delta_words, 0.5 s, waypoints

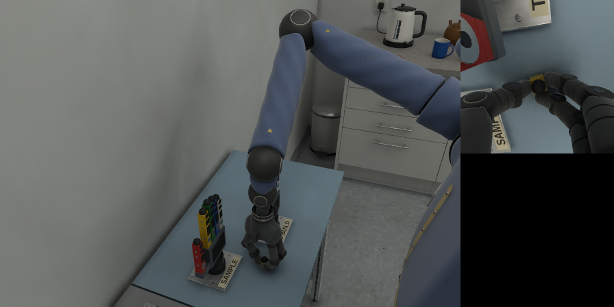R 58 918 800, 1 100 1, 82 0 -58, 8, tips 0 -18 175, 15 17 177, -15 8 176. Base. Camera 941, -2 55 83, 100 4 0

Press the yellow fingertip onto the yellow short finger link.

R right 13 down 2 near 10 tipright 4 close 8t500505498i500493498m500499500 B500500500
